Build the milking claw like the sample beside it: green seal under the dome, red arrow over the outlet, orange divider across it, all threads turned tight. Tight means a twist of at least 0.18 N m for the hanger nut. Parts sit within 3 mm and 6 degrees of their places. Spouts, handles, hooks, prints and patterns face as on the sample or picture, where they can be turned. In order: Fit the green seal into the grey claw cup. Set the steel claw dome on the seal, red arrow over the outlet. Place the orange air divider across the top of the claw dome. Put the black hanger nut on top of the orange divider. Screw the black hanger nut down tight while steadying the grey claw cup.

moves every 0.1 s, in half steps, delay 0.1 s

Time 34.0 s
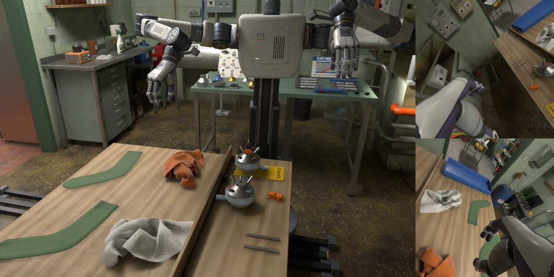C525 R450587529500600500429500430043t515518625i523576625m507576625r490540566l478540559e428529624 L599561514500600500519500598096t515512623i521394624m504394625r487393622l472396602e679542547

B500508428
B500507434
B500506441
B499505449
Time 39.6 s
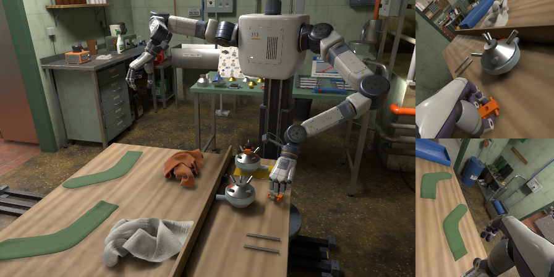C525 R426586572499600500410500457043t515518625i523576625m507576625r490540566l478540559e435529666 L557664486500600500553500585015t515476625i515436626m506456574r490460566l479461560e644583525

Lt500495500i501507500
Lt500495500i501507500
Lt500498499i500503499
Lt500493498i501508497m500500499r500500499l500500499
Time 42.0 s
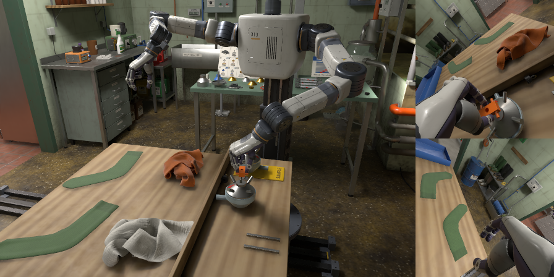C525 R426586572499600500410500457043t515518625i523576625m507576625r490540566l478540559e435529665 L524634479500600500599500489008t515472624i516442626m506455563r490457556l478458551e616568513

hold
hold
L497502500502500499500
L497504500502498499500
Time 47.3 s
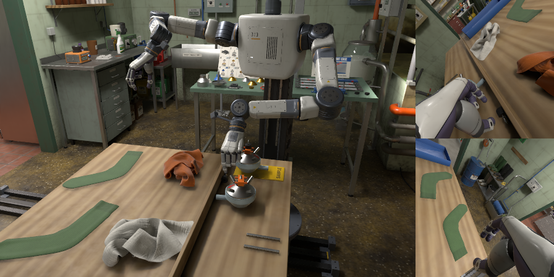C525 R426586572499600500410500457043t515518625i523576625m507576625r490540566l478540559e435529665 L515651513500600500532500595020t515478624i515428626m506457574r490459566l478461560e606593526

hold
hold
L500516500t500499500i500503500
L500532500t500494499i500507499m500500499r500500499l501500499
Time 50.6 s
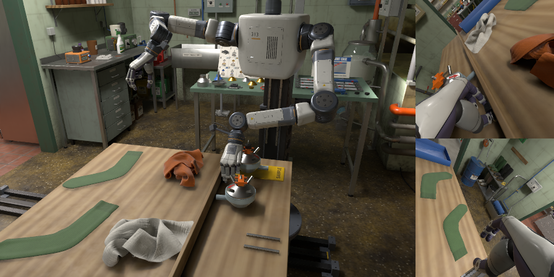C525 R426586572500600500410500457043t515518625i523576625m507576625r490540566l478540559e435529666 L514664513500600500533500595004t515468624i516442625m507456567r490460559l479460554e605597529

L521492491500520497500m500500497l500499498
L518498494500526497500
L511500494498530497500m500499498r500499499l500499499
L511500494498530497500
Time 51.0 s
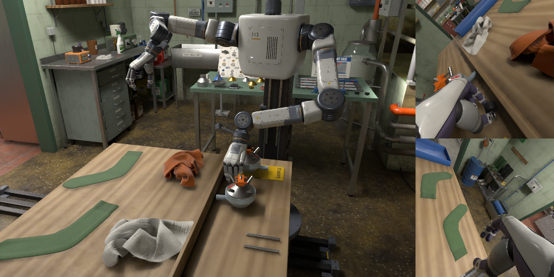C525 R426586572499600500410500457043t515518625i523576625m507576625r490540566l478540559e435529666 L518662511502600500546499589004t515467624i516442625m507456564r490459557l478459552e611594526

L509500496499532498500
L509500496499532498500m500499499r499499499
L508498494499530498500e519476485
L508498494498530497500
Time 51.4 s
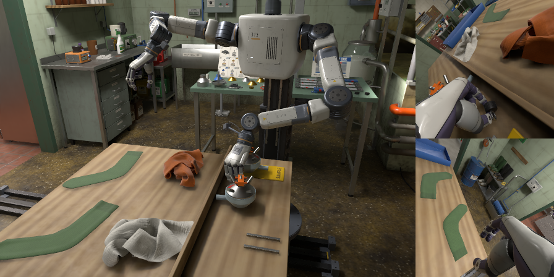C525 R426586572500600500410500457043t515518625i523576625m507576625r490540566l478540559e435529666 L520662511503600497565500576004t515467624i516442625m507455563r490458556l478458551e615590523

L508500494498530497500
L509500496499530498500
L509500496499530498500
L508500494497530500500
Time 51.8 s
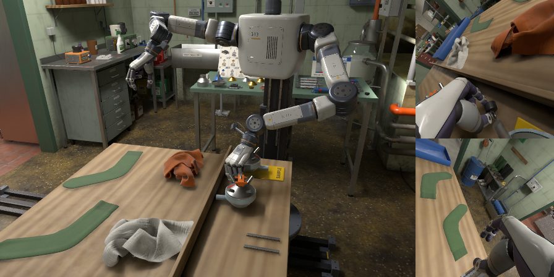C525 R426586572500600500410500457043t515518625i523576625m507576625r490540566l478540559e435529666 L522662509504600495579500561004t515467624i516442625m507454563r490458556l478458551e619586521

L508500494496530498500
L511500494496530498500
L509500496497530500500
L509500496499530498500e505468484
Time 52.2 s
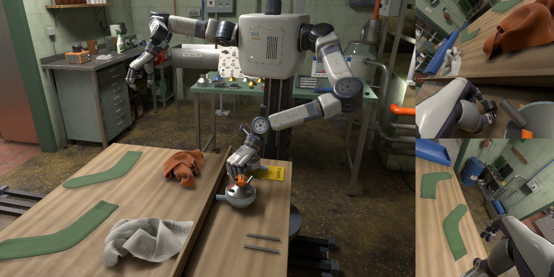C525 R426586572500600500410500457043t515518625i523576625m507576625r490540566l478540559e435529666 L524662508504600491591500542004t515467624i516441625m507454563r490458556l478458551e621582519

L511498494499532498500e502464483
L511498494497532500500e501466484
L512500496497530500500
L514502495497530500500
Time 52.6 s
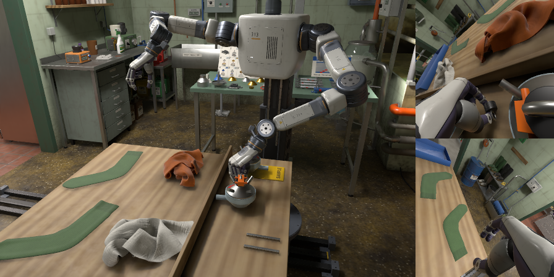C525 R426586572499600500410500457043t515518625i523576625m507576625r490540566l478540559e435529666 L526662507502599489598500521004t515467624i516441625m507454563r490458556l478458551e622575516

L517500492497530500500
L521502491497526500500
L524504492497518500500
L524508492
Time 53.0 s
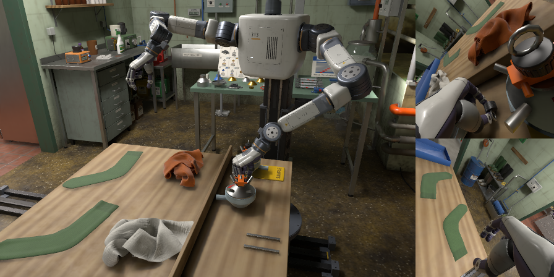C525 R426586572499600500410500457043t515518625i523576625m507576625r490540566l478540559e435529666 L529663505500599486600500502004t515467624i516441625m507454563r490458556l478458551e622568513

L516506495
hold
hold
L498500501
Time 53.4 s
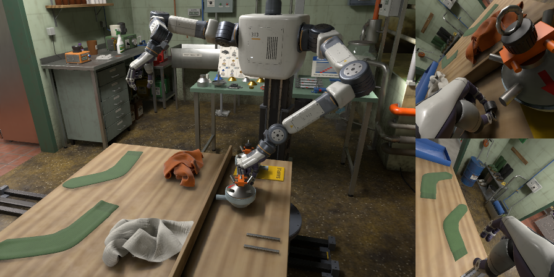C525 R426586572499600500410500457043t515518625i523576625m507576625r490540566l478540559e435529666 L532663504500599486600500500004t515467624i516441625m507454563r490458556l478458551e623568513

hold
Lt501494499i500506499
Lt500501500i500501500
Lt500502500i500498500
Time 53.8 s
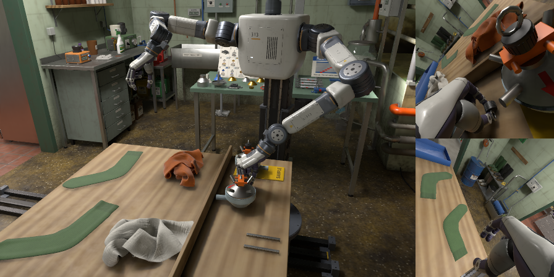C525 R426586572499600500410500457043t515518625i523576625m507576625r490540566l478540559e435529666 L532663504500599486600500500006t515468624i516441626m507454563r490458556l478458551e623568513

Lt500504500i500496500
Lt500510500i500488500m500500502r500501502l500501501
Lt500516500i499482500m500502506r501503503l500500503
Lt500513500m500501504r500501506l500501503
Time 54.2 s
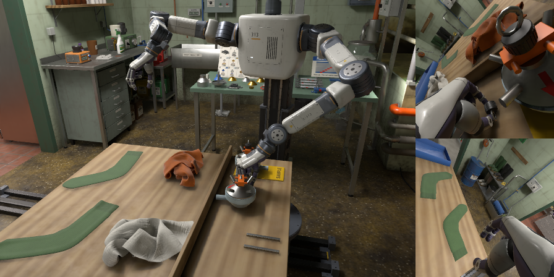C525 R426586572499600500410500457043t515518625i523576625m507576625r490540566l478540559e435529666 L532663504500599486600500500021t515478624i516429625m507455565r490459558l478459552e623568513

Lt500507500m500501508r500501504l501502506
Lr500500503
Lm499500505r500500502l500500503
Lm499500502r500500502l500500502
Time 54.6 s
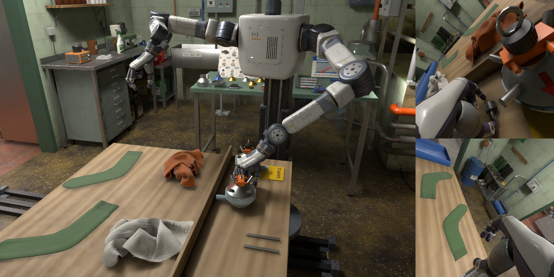C525 R426586572499600500410500457043t515518625i523576625m507576625r490540566l478540559e435529666 L532663504500599486600500500032t515485624i515421625m506456573r490460563l478460558e623568513

Lr500500502
Lm500500501r500500502
Lr500500502
L500488500
L502464499r500500501
L500442497
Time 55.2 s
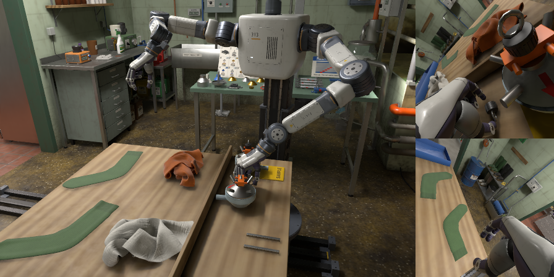C525 R426586572500600500410500457043t515518625i523576625m507576625r490540566l478540559e435529666 L532661504500599486600500500032t515485624i515421625m506456574r490460566l478461559e624566513

L499432496e510448490
L499438496506494501500e508452491
L499452496516478501500
L502472499527460502500
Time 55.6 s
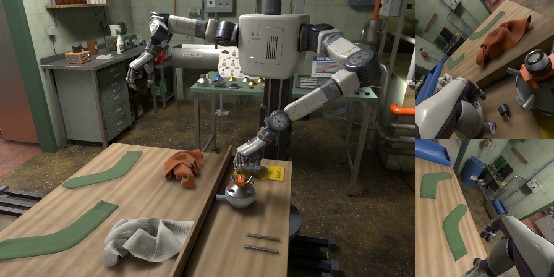C525 R426587573500600500410500457043t515518625i523576625m507576625r490540566l478540559e435529666 L532648504500600490600500506032t515485624i515421625m506456574r490460566l478461559e626558512

L502484499535446506500
L506496498539440511500
L507502500537438515500
L508506501535436519500
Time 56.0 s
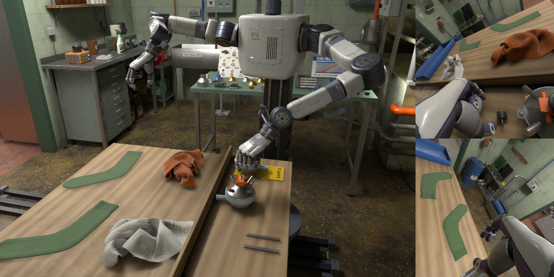C525 R426586572500600500410500457043t515518625i523576625m507576625r490540566l478540559e435529666 L533646504493599515589500545032t515485624i515421625m506456574r490460566l478461559e633563514

L507508502534436524500
L507508502531436527500
L508508504529436531500
L508510504524436535500
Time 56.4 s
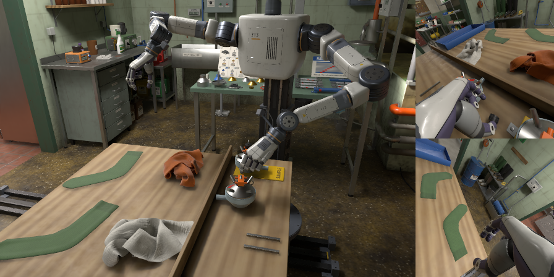C525 R426586572500600500410500457043t515518625i523576625m507576625r490540566l478540559e435529666 L533648505465590527561500580032t515485624i515421625m506456574r490460566l478461559e643577521

L509510506518436537500
L509510508514436537500e534592580
L506512508512438539500
L503512508507446535500
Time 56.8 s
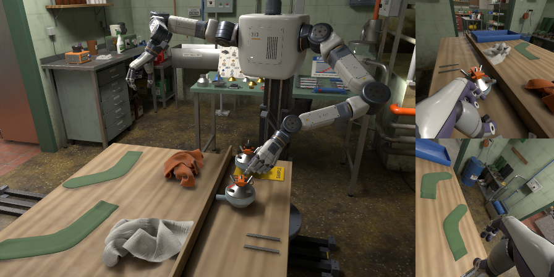C525 R426586572500600500410500457043t515518625i523576625m507576625r490540566l478540559e435529666 L534649506434574514520500598032t515485624i515421625m506456574r490460566l478461559e650595537

L503512508503458528500
L501508504501474517500
hold
L500502500
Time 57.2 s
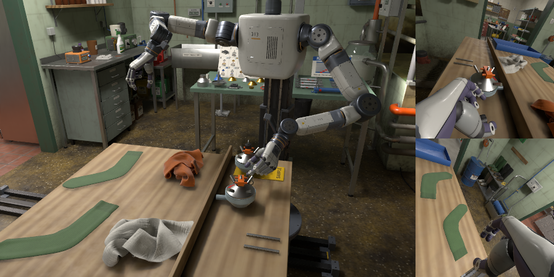C525 R426586573500600500410500457043t515518625i523576625m507576625r490540566l478540559e435529666 L534650507423564500500500600032t515485624i515421625m506456574r490460566l478461559e650606548

hold
L500500500500500500500
Lt500495500i500505500
hold
Lt500498500i500502500
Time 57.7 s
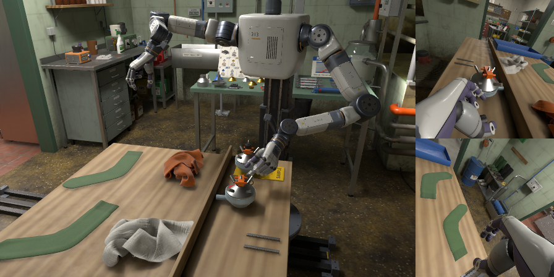C525 R426586572499600500410500457043t515518625i523576625m507576625r490540566l478540559e435529666 L534650507423564500500500600028t515483624i515423625m506456574r490460566l478461559e650606549

Lt501494499i501506499m500500499r500500499
L500502500t500499500i500502500m500501500r500499500
L500518500500502500500t501494499i501507499m500500499r500500499l501500499
L500538503500504500500t500502501i500499501m500500501r500500501l501500500
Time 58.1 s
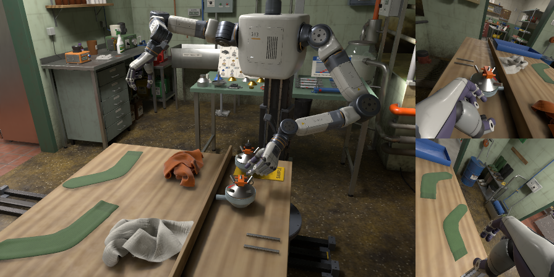C525 R426586572499600500410500457043t515518625i523576625m507576625r490540566l478540559e435529666 L534651506423564500500500600022t515479624i515427625m506457574r490460565l478461559e650606549

L500550503500504500500
L501552502500504500500l500500501e490514510
L502544499t500501500i499499500
L500534500
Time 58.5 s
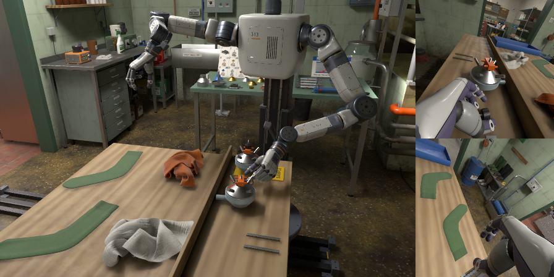C525 R426586572499600500410500457043t515518625i523576625m507576625r490540566l478540559e435529666 L534661507423564502503500600024t515480625i516427626m506457574r490460566l479461559e648609551

L500520500
hold
L500500500
hold
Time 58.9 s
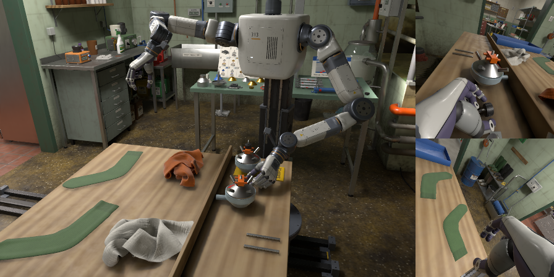C525 R426586572499600500410500457043t515518625i523576625m507576625r490540566l478540559e435529666 L534664507423564502503500600024t515480624i515426626m506457574r490460566l479461560e647610552

hold
Lt500495500i500506500
hold
Lt500495500i500507500
Lt500496500i500507500
Lt500496500i500507500
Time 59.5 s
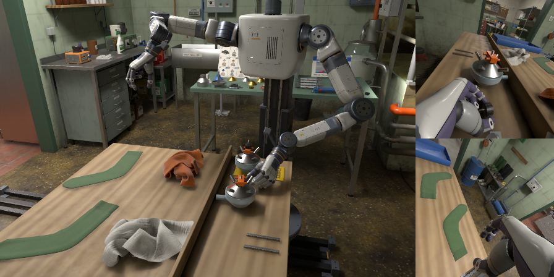C525 R426586572499600500410500457043t515518625i523576625m507576625r490540566l478540559e435529666 L534664507423564502503500600016t515475624i515433626m506457574r490460566l479461560e647610553

Lt500496500i501507500
Lt500496499i501506498
Lt501489497i502511496m500500497r500500497l500500498
Lt501482495i502517494
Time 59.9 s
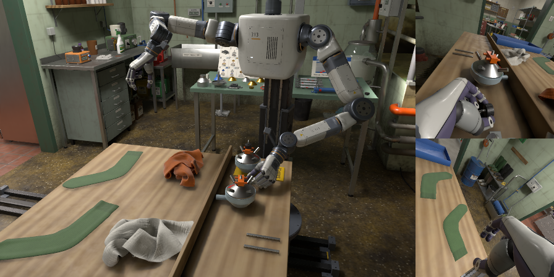C525 R426586572499600500410500457043t515518625i523576625m507576625r490540566l478540559e435529666 L534664507423564502503500600013t515475625i516437626m506456574r490460566l479461560e647610552

Lm500500497r500500497l501500497
Lt502481495i503517494m500500497r500500497
Lm500500497r500500497l501499498
Lm500500497r500500497l501500498
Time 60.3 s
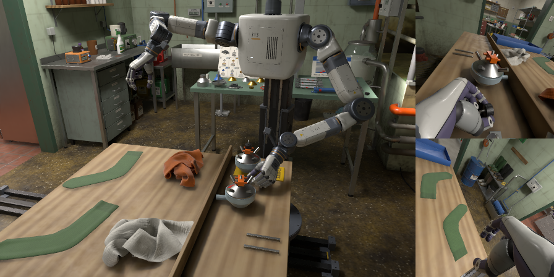C525 R426586572499600500410500457043t515518625i523576625m507576625r490540566l478540559e435529666 L534664507423564502503500600012t515474624i516437625m506456570r490460562l479461556e647610552

Lm500500497r500500497l500500498
hold
Lm500500497r500499497l500500498
L500488500
L500466500m500500497l500499498
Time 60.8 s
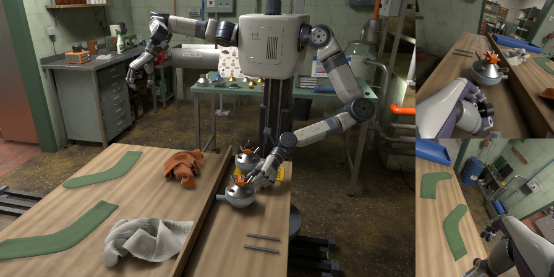C525 R426586572499600500410500457043t515518625i523576625m507576625r490540566l478540559e435529666 L534664507423564502503500600012t515474624i516437625m506456566r490460558l479460553e648610552

L500446500
L500436500m500499498r499499499
L496428495499502488500e507458450
L492424486499504466500t503481495r500499499l500499499
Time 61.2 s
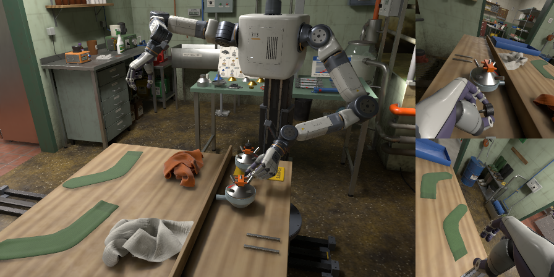C525 R426586572499600500410500457043t515518625i523576625m507576625r490540566l478540559e435529666 L534653507424565502503500600012t515474624i516437625m506456563r490459557l478459552e650605547

L485428477497508444500
L480442470496510432500
L477456467495510428500t503482495r499499499
L475464464495510428500
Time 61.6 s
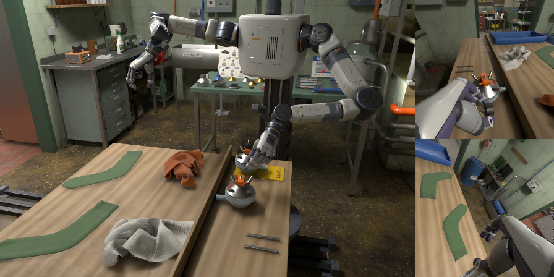C525 R426586572499600500410500457043t515518625i523576625m507576625r490540566l478540559e435529665 L532640502454588503508501600012t516474625i516437625m506455563r490458556l478458551e637594530

L475470464494510426500e377456445
L474476462492510428500e373454456
L471480459490508427500e368454470
L473488458488508429500e368456483
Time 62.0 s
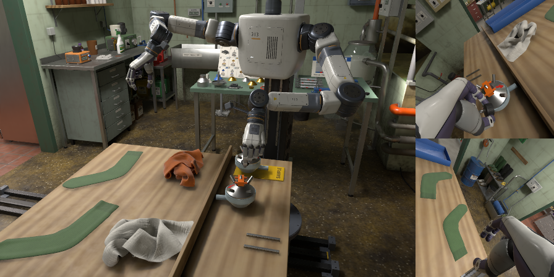C525 R426586572499600500410500457043t515518625i523576625m507576625r490540566l478540559e435529665 L529635494503600500515500599012t517474625i516437625m506455563r489457556l478458551e612585521

L472492453488508431500
L471498449488510431500
L473504452488508441500
L481514462490506457500
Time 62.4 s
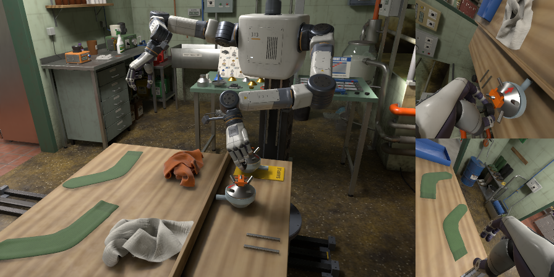C525 R426586572499600500410500457043t515518625i523576625m507576625r490540566l478540559e435529665 L525634484549586490521499598012t517474625i516437625m506455563r489457556l478458551e586578522

L489516476493504475500
L496510488
hold
hold
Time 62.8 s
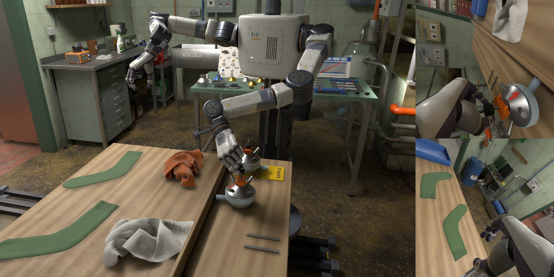C525 R426586572499600500410500457043t515518625i523576625m507576625r490540566l478540559e435529665 L523635480562577486523499597012t517474625i516437625m506455563r489457556l478458551e579577526

hold
hold
L497502500500496497500
L496502501501494494500
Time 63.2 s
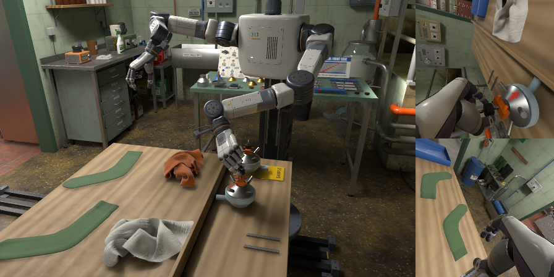C525 R426586572499600500410500457043t515518625i523576625m507576625r490540566l478540559e435529666 L523636480562577486523500597012t517474625i516437625m506455563r489457556l478458551e578577526

L493502500502492493500
L494504499501492494500
L497506500t501481495r500499500
L498510501
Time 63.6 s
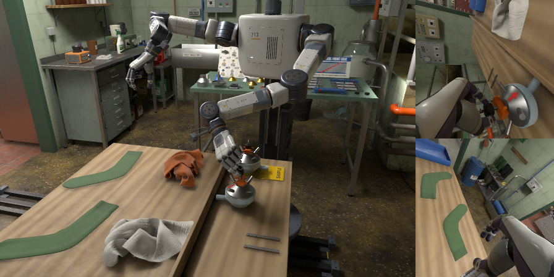C525 R426586572499600500410500457043t515518625i523576625m507576625r490540566l478540559e435529666 L522636480566575490517498599012t517474625i516437625m506455563r489457556l478458551e573577529

L500510500
L500510500
L500500500
hold
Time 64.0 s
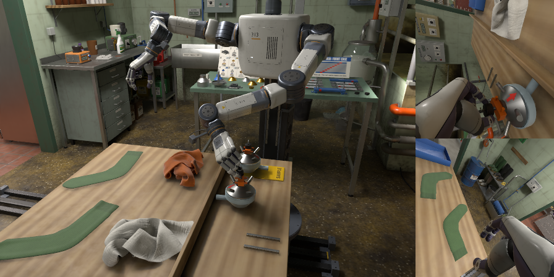C525 R426586573499600500410500457043t515518625i523576625m507576625r490540566l478540559e435529666 L522637480566574490517498599012t515473624i516437625m506455563r490457556l478458551e572578529

hold
hold
hold
hold
